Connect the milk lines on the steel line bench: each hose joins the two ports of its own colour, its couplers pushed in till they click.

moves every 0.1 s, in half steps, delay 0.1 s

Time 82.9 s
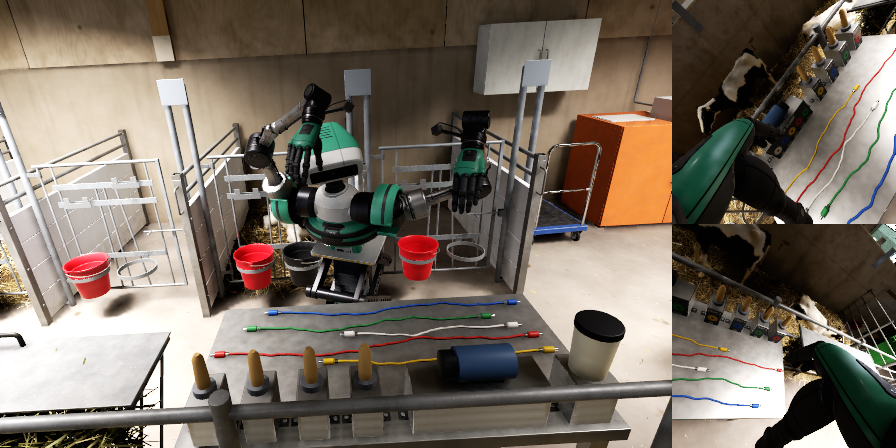C525 R478581520501600500461500408096t515488623i521606624m504606625r487607622l472604602e430579586 L577600500500600500539500592096t515512623i521394624m504394625r487393622l472396602e612613573

hold
R500496502 L500496502
R502486504e502490500 L502486504e503494494
R503474506e502478502 L502474504e507486493
R503462506498500500500e501464506 L502464504498500502500e509472495
R502456504e503458508 L502458504e506462499
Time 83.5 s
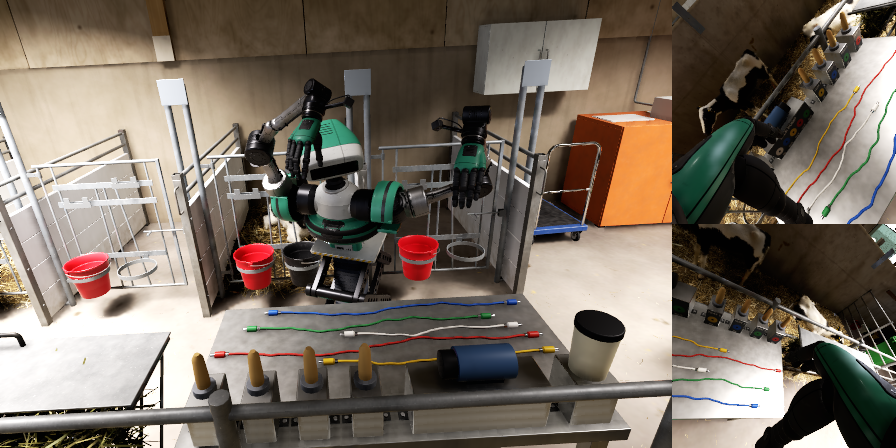C525 R478577521501600499461500408096t515488623i521606624m504606625r487607622l472604602e431577587 L578596501500600500539500592096t515512623i521394624m504394625r487393622l472396602e613611572

R500450502e509454509 L502448504e504450502
R500446500e513454508 L500446500e502442504
R500450500e511454509 L498450500e503444506
R500458500500500502500e505456509 L500456500e503450506
R500460500e503458508 L500460500e505454507
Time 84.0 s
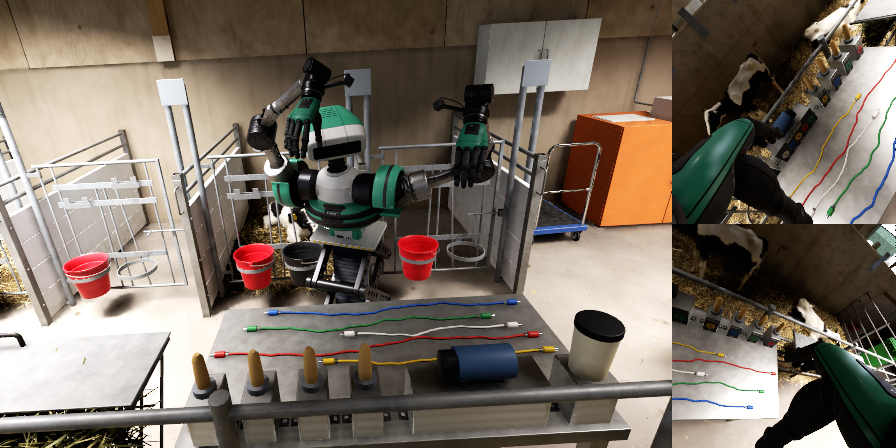C525 R478563522501600499461499408096t515488623i521606624m504606625r487607622l472604602e433565589 L578582501499600500539500592096t515512623i521394624m504394625r487393622l472396602e614598573

R500458500e505458509 L500458498e503454506
R498458500e505458509 L498458500e503452506
R498458498e505458509 L498456500e503452506
R498456498e505458507 L498456500e503450506
R500456500e505458507 L500458498e503450506
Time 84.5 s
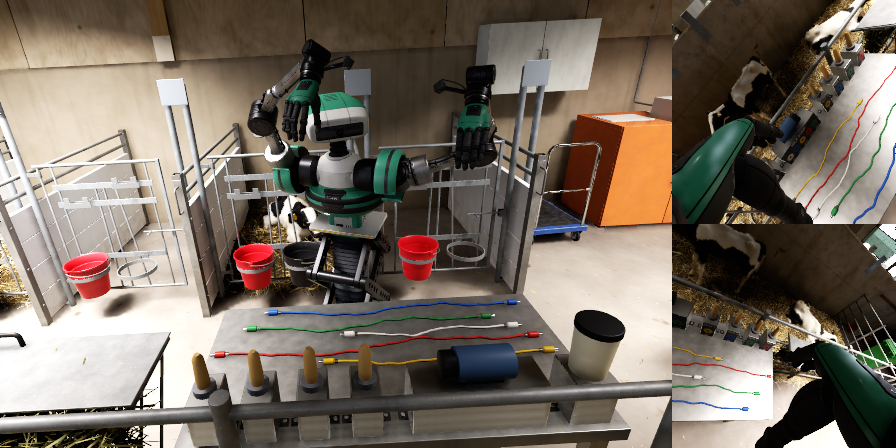C525 R478551522500600499461499408096t515488623i521606624m504606625r487607622l472604602e435553591 L578571501499600500539501592096t515512623i521394624m504394625r487393622l472396602e615584575

R500458500e505458507 L500458498e503452506
R500460498e505458507 L500458498e501452506
R498458498e505458507 L498458500e501450506
R498458498e507458507 L498456500e502450504
R500462498500500498500e503460504 L500460500e502454502
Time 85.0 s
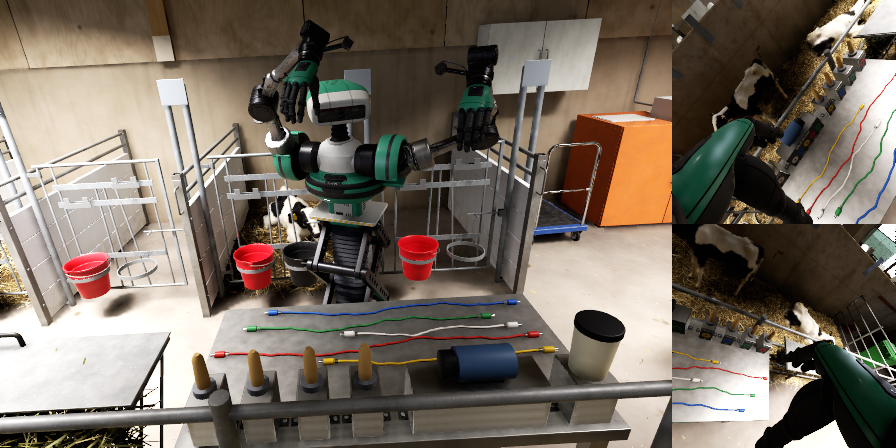C525 R478540521500600499461499408096t515488623i521606624m504606625r487607622l472604602e437541593 L578559501499600500539500592096t515512623i521394624m504394625r487393622l472396602e615570577

R500462498e503462504 L500462498e502456502
R498458500e505460505 L498460498500500498500e500454502
R498462498e504462502 L498462498e500456502
R498468498e500464502 L498466498500500500500e504462500
R498476498e494466501 L498476498e506472499
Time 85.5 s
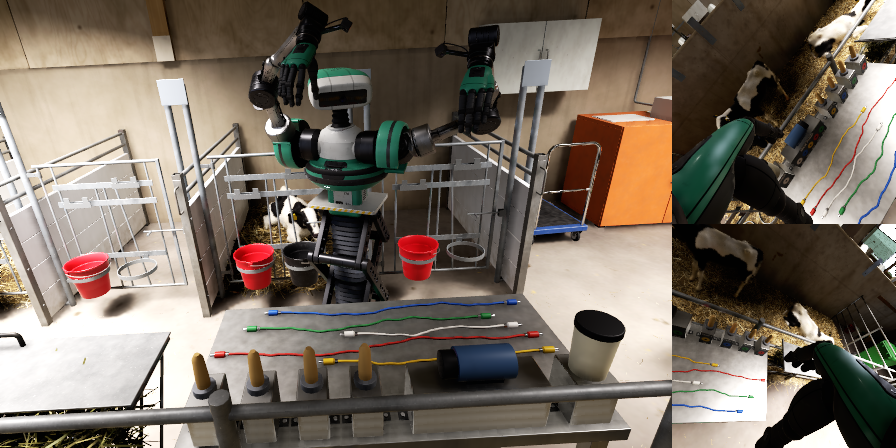C525 R478529521501600499461500408096t515488623i521606624m504606625r487607622l472604602e439531594 L578549500500600500539500592096t515512623i521394624m504394625r487393622l472396602e615558577

R498486498e494478499 L500486498e504486497
Le502498496
R500500500502500500500
R500498500 L498498500
hold
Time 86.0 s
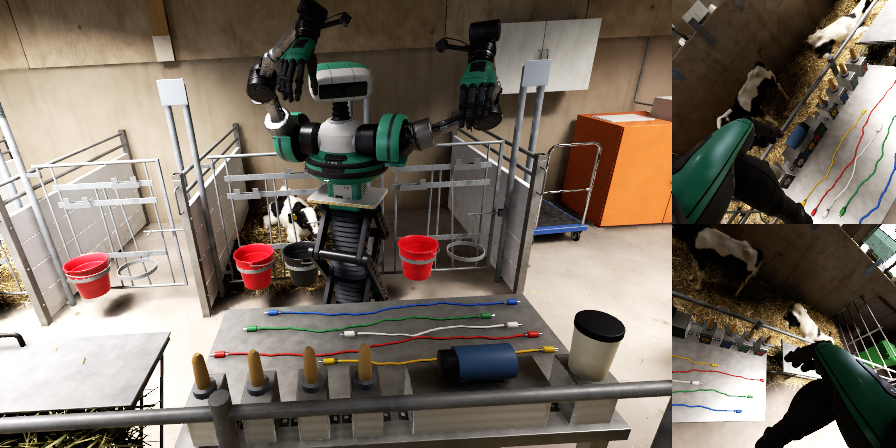C525 R478527520501600500461500408096t515488623i521606624m504606625r487607622l472604602e437526594 L578546500500600500539500592096t515512623i521394624m504394625r487393622l472396602e616554577

hold
E496504
E478524
E449555
E420587
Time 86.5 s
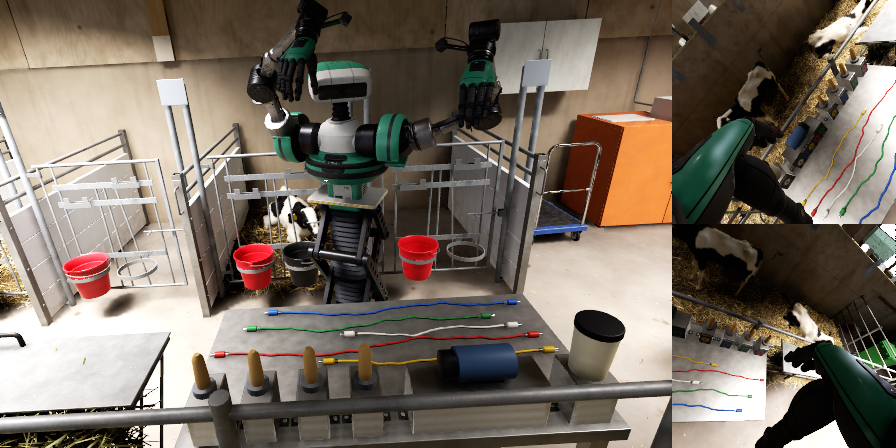C525 R478527520501600500461500408096t515488623i521606624m504606625r487607622l472604602e438526594 L577546500500600500539500592096t515512623i521394624m504394625r487393622l472396602e616554577

E403604
E405602
E427578
hold
hold
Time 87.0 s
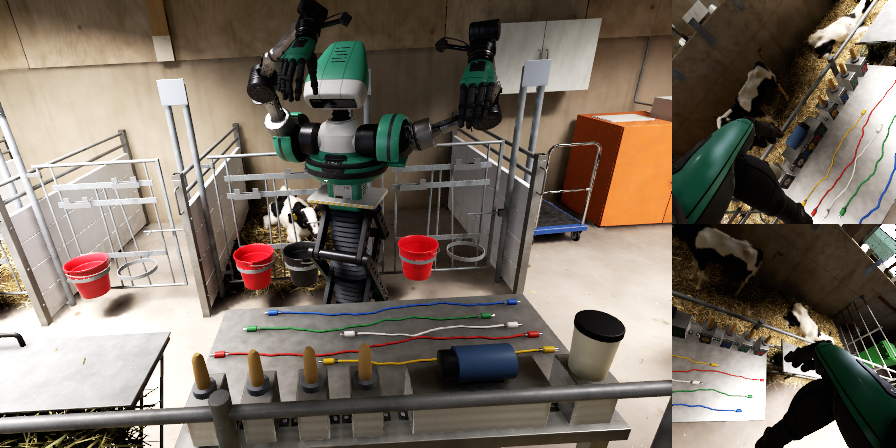C525 R478527520501600500461500408096t515488623i521606624m504606625r487607622l472604602e438526594 L577546500500600500539500592096t515512623i521394624m504394625r487393622l472396602e616554577

hold
hold
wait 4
Li498500500m500512501r500507501l500501500
Li496500500m500543488r500533498l502518507
Li495500500m501559464r502561474l505549500
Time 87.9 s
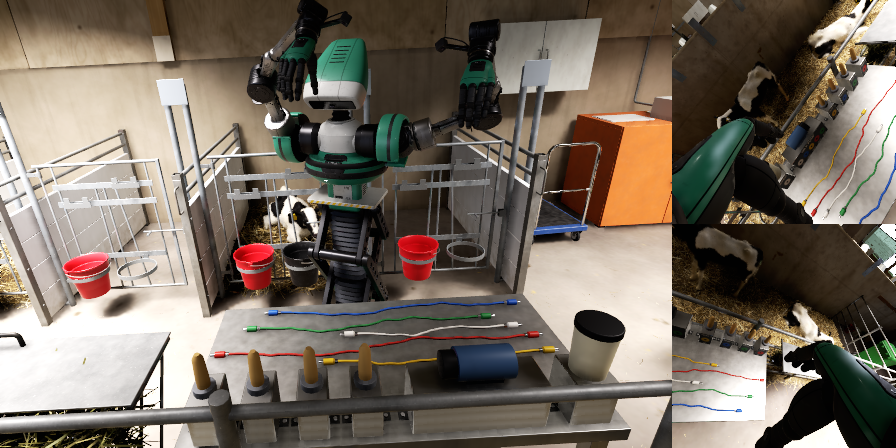C525 R478527520501600500461500408096t515488623i521606624m504606625r487607622l472604602e438526594 L577546500500600500539500592096t515512623i521394624m504396626r487394622l472396602e616554577

Lm502545454r502555453l507563475
Li498500500m502521465r504532452l505545455
Lm501505485r502506471l503516461
Lm501502493r500501491l501501481
Lm500500495r500500494l501499493
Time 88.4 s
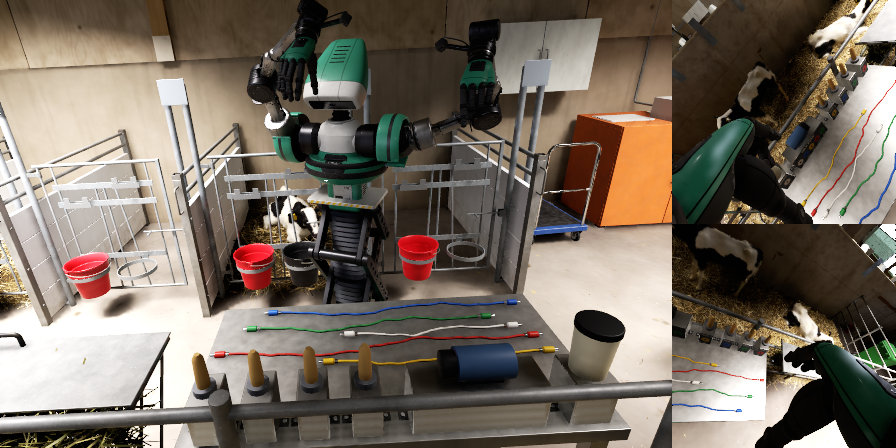C525 R478527520501600500461500408096t515488623i521606624m504606625r487607622l472604602e438526594 L577546500500600500539500592071t515512623i516395624m506456579r490460572l478462568e616554577

Rm500499500 Ll501500495
Ri498500500m500488501r500494501l500499500 Lr500500498l501500498
Ri496500500m500457488r500467498l502482507 Lr500500499l500500499
Ri495500500m502442464r502438474l505451500
Rm502455454r502444453l507437475
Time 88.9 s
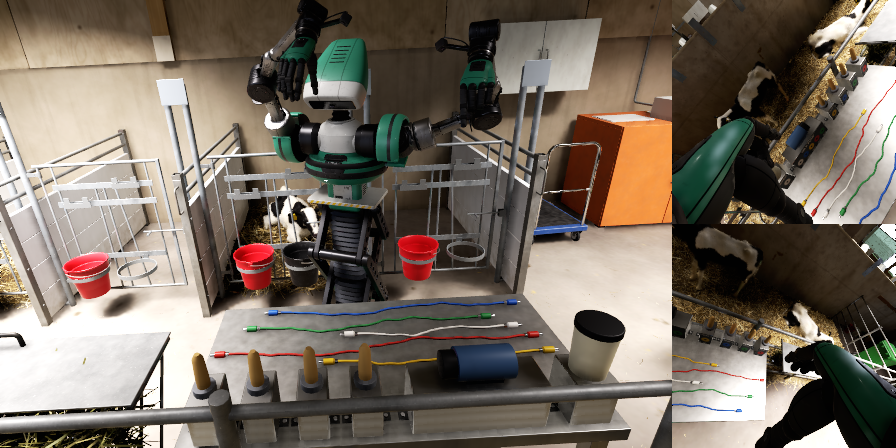C525 R478527520501600500461500408094t515488623i519606624m504590625r487596623l472600604e438526594 L577546500500600500539500592072t515512623i516395624m506456574r490460567l479461560e616554577

Ri498500500m502479465r503468451l505455455
Rl503483458
Rm500498493r500499490l500499479
Rm500500495l501500496
Rr501500498l501500498 B501501502
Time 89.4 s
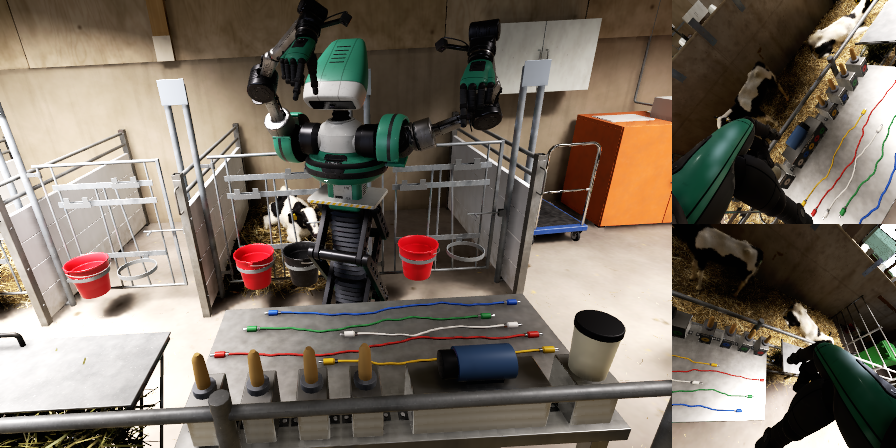C525 R478527520501600500461500408071t515488623i516605624m506543578r490539570l478538562e438526594 L577546500500600500539500592072t515512623i516395624m506456574r490460566l479461560e616554577

B506505507
Rr500500498 B512512514
R503502492500500500500r500500498l500501499 B519519522
B525525530
Rr500501499 B530530536
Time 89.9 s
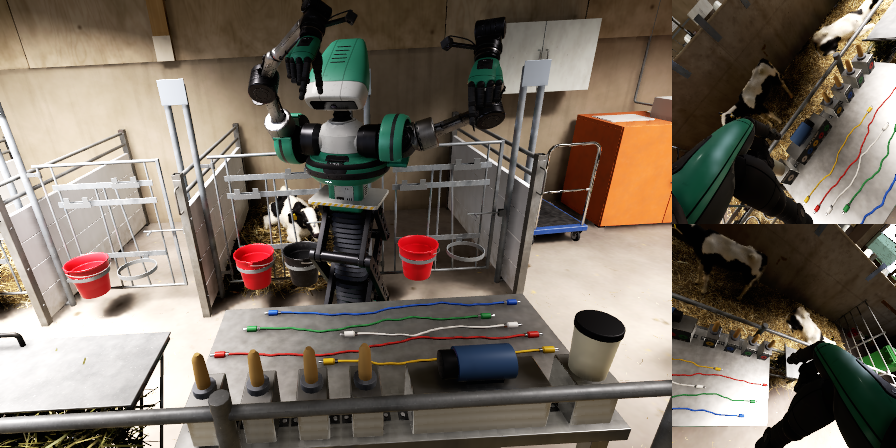C525 R483526515501600499464500407072t515488623i516605624m506544574r490539567l479538560e441526586 L584545499500600499536500593072t515512623i516394624m506456574r490460566l479461560e620554575

B534534541
B537537545
B538539547
B538540547
B538539547
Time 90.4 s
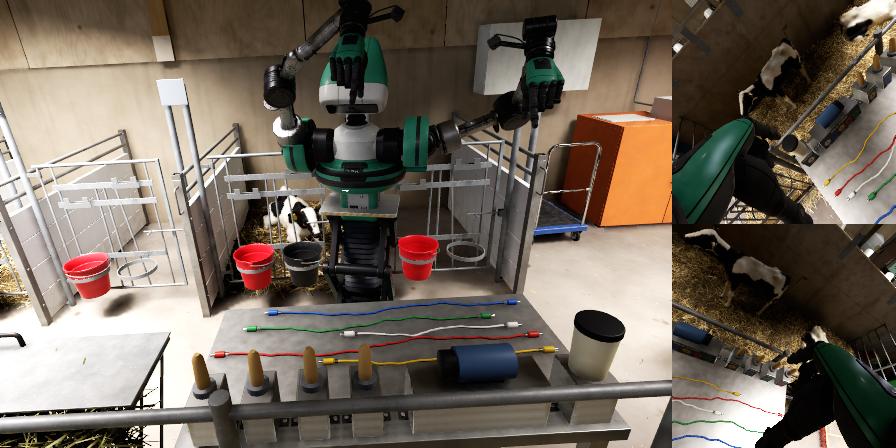C525 R513527488501600500479500402072t515488623i516605624m506544574r490540567l479539560e459526553 L614546487500600500521500598072t515512623i516394624m506456574r490460566l479461560e638554570

B537538545
B534535542
B530530537
B525525530
B519519523
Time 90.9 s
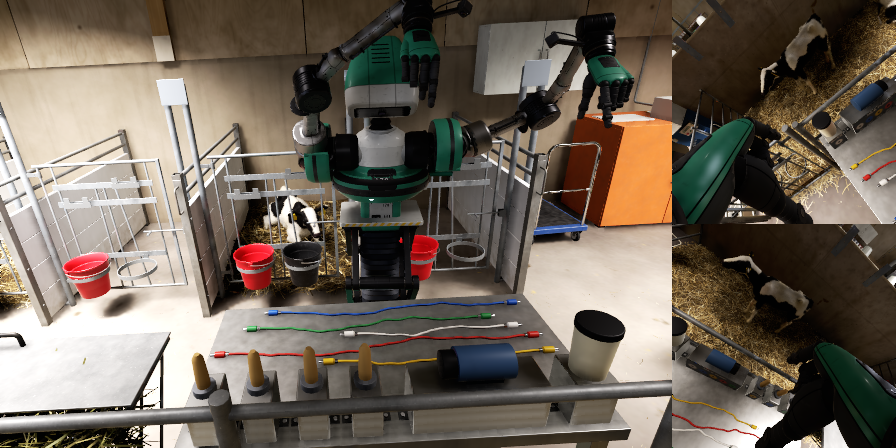C525 R548527466500600500496500400072t515488623i516605624m506544574r490540567l479539560e483526522 L648547482499600500504500600072t515512623i516394624m506456574r490460566l479461560e656554569

B513513516
B506506508
hold
hold
hold
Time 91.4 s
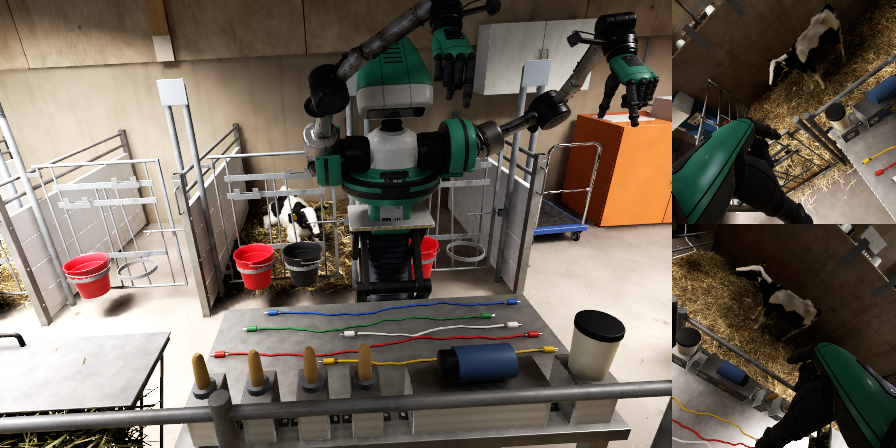C525 R559527461500600500501500400072t515488623i516605624m506544574r490540567l479539560e492526513 L658547482499600500499500600072t515512623i516394624m506456574r490460566l479461560e662554569

hold
hold
hold
hold
hold
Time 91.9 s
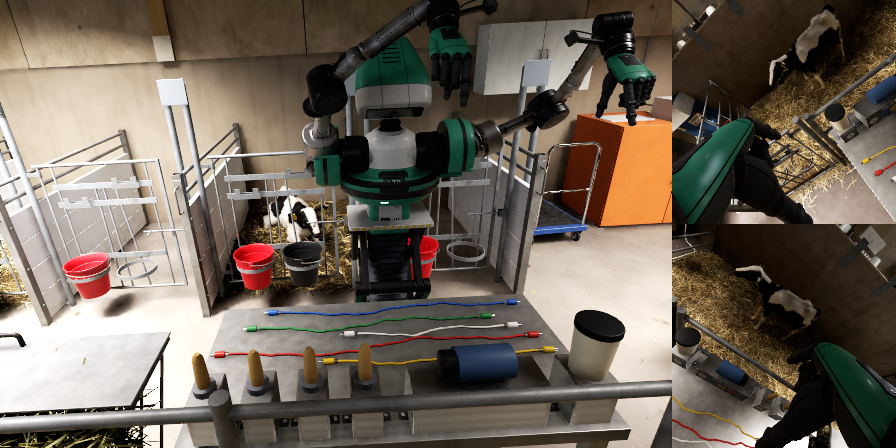C525 R558527461501600500501500400072t515488623i516605624m506544574r490540567l479539560e492526513 L658546483500600500499500600072t515512623i516394624m506456574r490460566l479461560e662554569

hold
hold
hold
Le506512488
Le508518482
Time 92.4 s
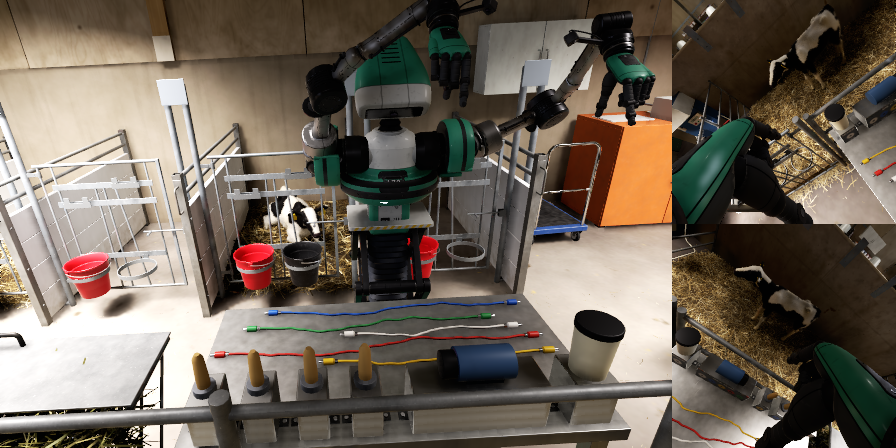C525 R558527462501600500501500400072t515488623i516605624m506544574r490540567l479539560e492526513 L657546483500600500499500600072t515512623i516394624m506456574r490460566l479461560e662554569

R498506494502500494500t500505501i500496501 L500506496500500498500t500495501i500504501
R496520486508498484500t500510501i500490501 L502516488502500496500t500490501i500510501
R492534476514498472500t500511501i500489501 L506530478504500492500t500489501i500511501
R488550466520500458500t500513500i500487500 L510544468506498486500t500487500i500513500
R484564462526502446500t500512500i500487500 L514558462506498482500t500488500i500513500
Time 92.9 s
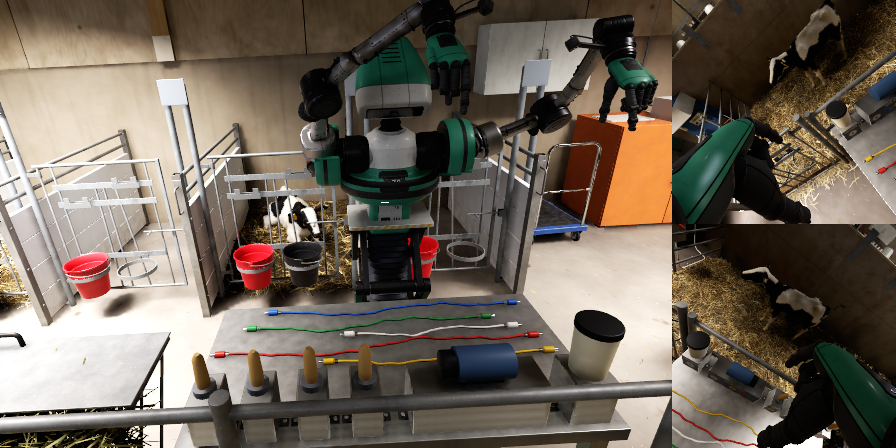C525 R558531459512599505502505400058t515497624i516596625m506544574r490540567l479539560e486529509 L659550481503600501499499600058t515503624i516404625m506456574r490460566l479461560e664557566

R480572466532506438500t500513500i500487500 L514568456508500480500t500487500i500513500
R476576472538510434500t500506500i500495500 L514574456508502478500t500494500i500505500
R474576480542514432500t501523498i501479498m500500498r500500498l500500498 L516578460508504476500t501477498i501521498m500500498r500500498l500500498e506524482
R474576488542520434500t500503500i500496500m501500500r500500499l500499500 L514582464506506476500t500497500i500504500m501500500r500500499l500500499e508530482
R476576492544522438500t499502500i499499500l500500501 L512582466506508476500t499498500i499501500m500500501r500500501
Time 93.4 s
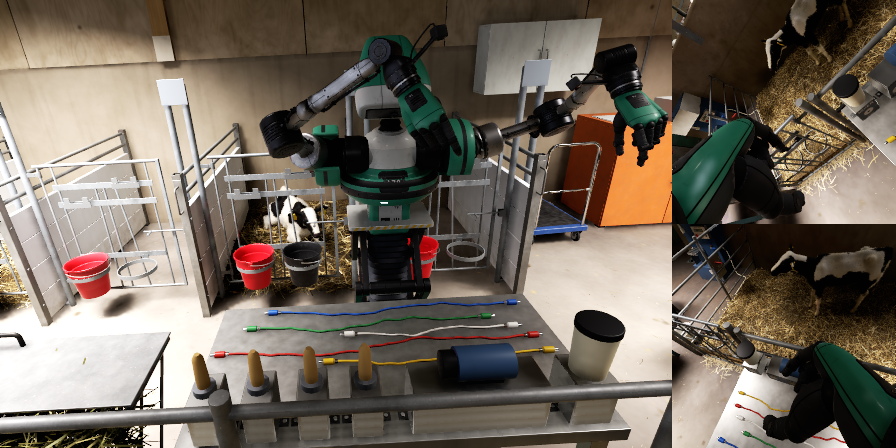C525 R555549451563571529506534406032t515514624i516579625m506544574r490540566l479539559e461553498 L664568470522597509499491600032t515486624i516421625m506456574r490460566l478461560e665560562

R478574496546524440500t499494501m500500501r500500501l500500501 L510580470506508476500t499506501m500500501r500500501
R480576498548526440500 L506586472506510474500
R482576498548528442500 L504586474504514474500
R486576500548528446500e446578542 L500586476504514476500
R490578502548528446500e450568548 L496586480504516478500
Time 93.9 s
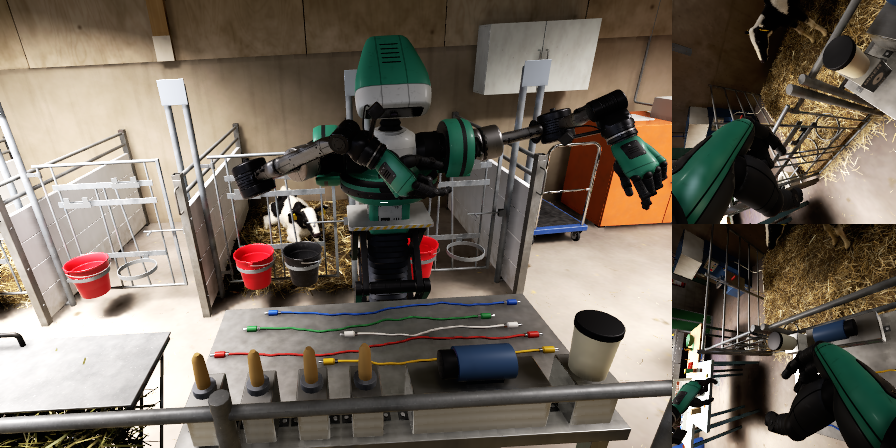C525 R550568449595511528514566426030t515515625i515577625m506544574r490540566l478539560e439581503 L667591462545589511506485599030t515485625i515423625m506456574r490460566l478461559e666566559

R490576502548530446500 L494586484504518478500
R490574500548530446500 L490584486504518478500
R490574502548530448500 L486584488504520478500e500496498
R486574502546530448500 L482582492502522480500e498486498
R482572504546532446500 L476580496500522482500e500500498
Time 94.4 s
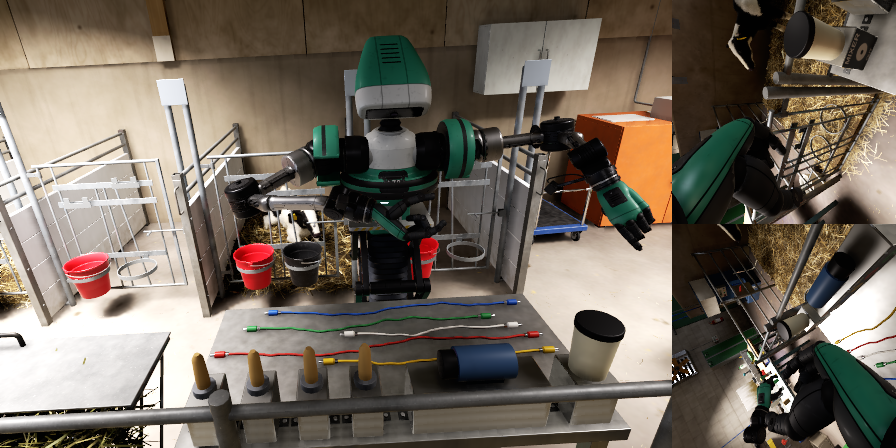C525 R548587448590458493535582455030t515515625i515577625m506544574r490540566l478539560e429597515 L665614457564577506518478596030t515485625i515423625m506456574r490460566l478461559e667571557

R480570506544532444500 L472578500500522484500e502516496
R476568506542534444500 L470578504500522486500e504534498
R470568506542534444500e514582546 L466574506500522486500e504542500
R466570508540536444500 L464572510498522488500e502540500
R460572510538538444500 L462566512498520490500e502538504
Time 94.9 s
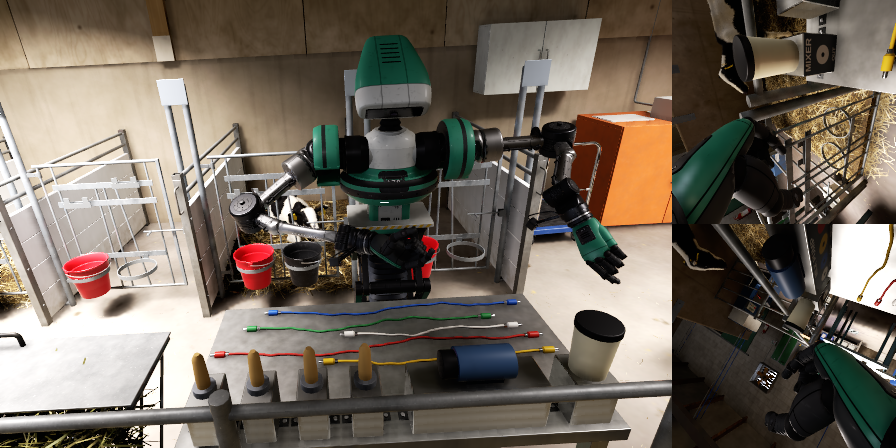C525 R540605447552433447565571472030t515515625i515577625m506544574r490540566l478539560e429614525 L658635457574566492534474590030t515485625i515423625m506456574r490460566l478461559e667576556

R456568512536540442500 L460558514496520492500e500530502
R452574514536540442500 L458560518496518494500e502534504
R450570514534542442500 L458554518494516494500
R448574514534544442500 L456560522494514496500
R446572512532546442500 L454554522492512498500
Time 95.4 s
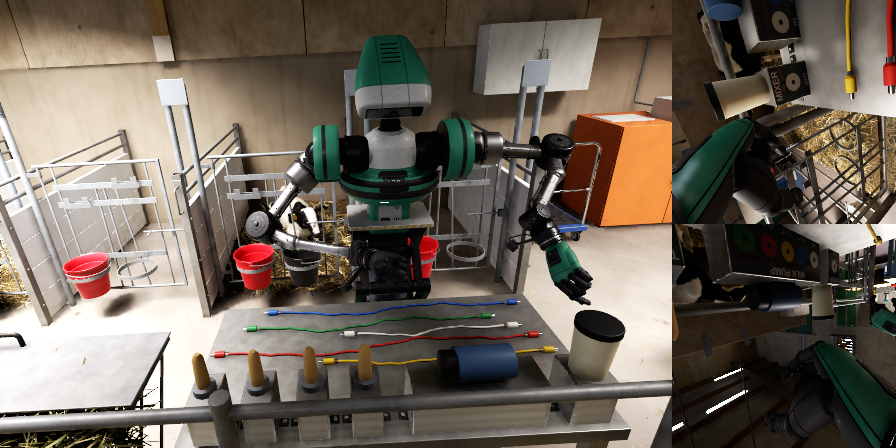C525 R525625449491446416584541465030t515515625i515577625m506544574r490540566l478539560e437632539 L647652460576560476547474584030t515485625i515423625m506456574r490460566l478461559e667587558

R446574510530548442500 L454554524492508500500
R446574508528550442500 L456556522490502504500
R446572504528552442500 L462554516488492506500
R446572500526552442500 L470554506488482510500
R448572496524552442500 L476550496488474514500
